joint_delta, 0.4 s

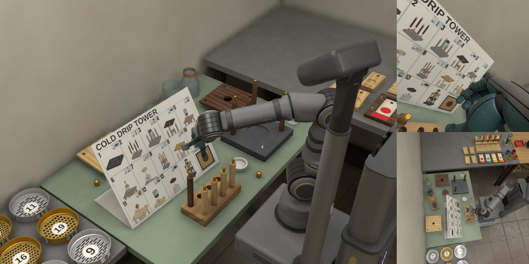R joints -33 -15 8 118 -39 74 84, 355 118 235, -2 -10 -99, 82 -57 5, 34, tips 12 16 104, 20 63 106, 5 63 105. Torso joints 436. Base. Camera -352 1017 1237, 48 -61 -63, -79 -62 -1

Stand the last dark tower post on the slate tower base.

R481543543514487430591499t500499500i500500500m500500500 B500500500
